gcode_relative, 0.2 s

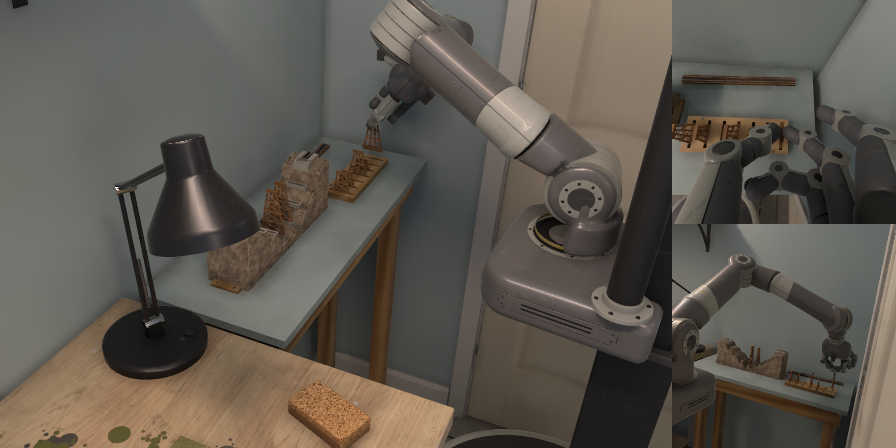R 619 -331 984, 58 3 -81, 10 -99 3, 1, tips 0 -16 176, 30 51 178, 0 8 177, -30 -25 119. Base. Camera -121 1131 1686, 43 -74 -52, -86 -51 3

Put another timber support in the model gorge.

G91 G1 X0.1 Y0.8 Z39.1 A0.0 B0.0 C0.0 S0.0
